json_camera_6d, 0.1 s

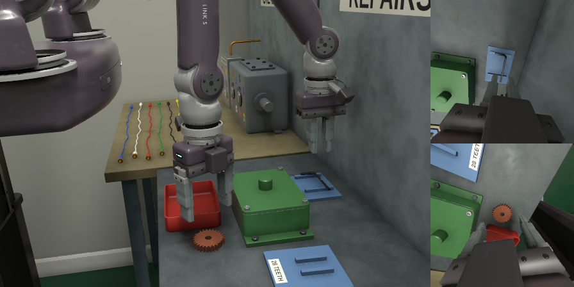R -15 109 722, 5 94 33, -79 24 -57, 74. L 231 5 901, 7 94 34, 99 -11 10, 22. Base. Camera 428, -6 -94 -34
{"right": {"position": [-0.015, 0.109, 0.722], "rotation": [0.613, 0.238, -0.753, -0.789, 0.239, -0.567], "gripper": 0.074}, "left": {"position": [0.231, 0.005, 0.901], "rotation": [-0.134, -0.327, 0.935, 0.988, -0.111, 0.103], "gripper": 0.022}, "base": [0.000, 0.000, 0.000]}

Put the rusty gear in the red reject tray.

{"right": {"position": [-0.015, 0.142, 0.733], "rotation": [0.613, 0.238, -0.754, -0.789, 0.245, -0.564], "gripper": 0.074}, "left": {"position": [0.203, -0.030, 0.904], "rotation": [-0.135, -0.329, 0.935, 0.989, -0.104, 0.106], "gripper": 0.022}, "base": [0.000, 0.000, 0.000]}
